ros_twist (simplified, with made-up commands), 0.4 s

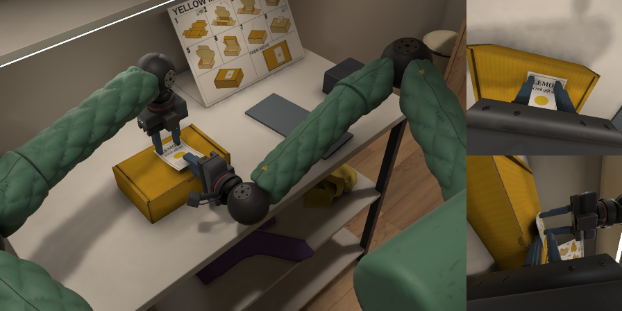R 705 12 95, 98 12 -14, 14 2 99, 12. L 795 24 88, 1 0 -100, 12 -99 0, 40. Camera 2 328 841, 61 -38 -69, -55 -83 -3

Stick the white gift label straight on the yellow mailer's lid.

right_twist: {linear: {x: -0.063, y: -0.013, z: 0.000}, angular: {x: 0.00, y: 0.00, z: 0.00}}
right_gripper: {position: 0.012}
left_twist: {linear: {x: 0.000, y: 0.000, z: 0.000}, angular: {x: 0.00, y: 0.00, z: 0.00}}
left_gripper: {position: 0.040}
